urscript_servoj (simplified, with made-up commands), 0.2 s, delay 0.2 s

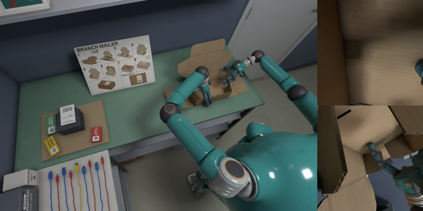R joints 59 36 -32 56 114 -80 -144, 561 -94 79, -6 88 -47, -91 15 40, 110, tips 0 -68 144, 12 60 147, -12 59 147. L joints 78 38 -68 81 94 -77 -123, 485 40 27, -11 -28 -95, 99 2 -12, 113, tips 0 67 146, 12 -66 145, -12 -60 147. Torso joints 485. Base. Camera 41 486 959, 44 -14 -89, -28 -96 1
right: servoj([1.0325, 0.6322, -0.5583, 0.9765, 1.9883, -1.3937, -2.5120])
right: rq_move(32)
right: set_thumb([0.000, -0.068, 0.144])
right: set_index([0.012, 0.060, 0.147])
right: set_middle([-0.012, 0.059, 0.147])
left: servoj([1.3684, 0.6672, -1.1908, 1.4074, 1.6386, -1.3400, -2.1455])
left: rq_move(26)
left: set_thumb([0.000, 0.067, 0.146])
left: set_index([0.012, -0.066, 0.145])
left: set_middle([-0.012, -0.060, 0.147])
set_torso([0.485])
set_base([0.000, 0.000, 0.0000])

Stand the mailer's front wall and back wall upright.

right: servoj([1.0264, 0.6598, -0.5676, 1.0509, 1.9679, -1.4584, -2.5889])
right: rq_move(1)
right: set_thumb([0.000, -0.109, 0.117])
right: set_index([0.012, 0.101, 0.129])
right: set_middle([-0.012, 0.101, 0.129])
left: servoj([1.3625, 0.6562, -1.1930, 1.3810, 1.6461, -1.3435, -2.1648])
left: set_thumb([0.000, 0.069, 0.145])
left: set_index([0.012, -0.063, 0.147])
left: set_middle([-0.012, -0.061, 0.147])
set_torso([0.484])
set_base([0.000, 0.000, 0.0001])
